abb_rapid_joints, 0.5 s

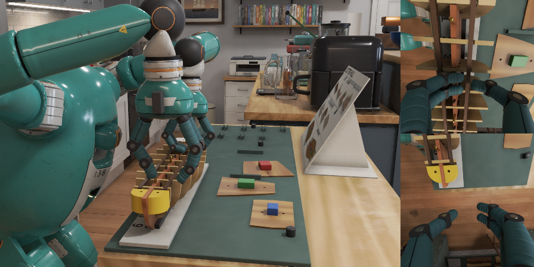R joints 114 108 -69 98 108 -104 20, 435 -466 166, 2 1 -100, 100 0 2, 34, tips 0 -26 145, 12 25 146, -12 25 147. L joints 135 27 -79 91 -71 84 93, 404 -124 100, 0 -6 -100, 100 1 0, 11, tips 0 15 130, 12 -13 131, -12 -14 131. Torso joints 381. Base. Camera 597 -1119 384, -16 96 -23, 99 16 0
T_ROB_R: MoveAbsJ [114.0,108.2,-68.9,98.0,108.3,-103.6,19.6], vmax, fine, tool0;
T_ROB_R: g_MoveTo 34.4;
T_ROB_R: Set_thumb [0.0,-26.1,145.0];
T_ROB_R: Set_index [11.5,25.5,146.4];
T_ROB_R: Set_middle [-11.5,25.3,147.0];
T_ROB_L: MoveAbsJ [135.3,27.1,-79.2,90.8,-70.8,84.3,93.0], vmax, fine, tool0;
T_ROB_L: g_MoveTo 11.3;
T_ROB_L: Set_thumb [0.0,14.9,129.8];
T_ROB_L: Set_index [11.5,-13.3,130.7];
T_ROB_L: Set_middle [-11.5,-13.7,131.3];
Set_torso [380.7];
Set_base [0.0,0.0,0.0];

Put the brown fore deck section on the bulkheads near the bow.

T_ROB_R: MoveAbsJ [113.3,103.9,-67.8,101.8,108.7,-101.7,16.6], vmax, fine, tool0;
T_ROB_R: g_MoveTo 37.1;
T_ROB_R: Set_thumb [0.0,-28.1,145.0];
T_ROB_R: Set_index [11.5,27.0,146.4];
T_ROB_R: Set_middle [-11.5,26.3,146.0];
T_ROB_L: MoveAbsJ [137.3,31.3,-76.7,92.0,-67.8,87.7,91.7], vmax, fine, tool0;
T_ROB_L: g_MoveTo 11.6;
T_ROB_L: Set_thumb [0.0,15.3,130.0];
T_ROB_L: Set_index [11.5,-14.9,130.7];
T_ROB_L: Set_middle [-11.5,-14.8,130.7];
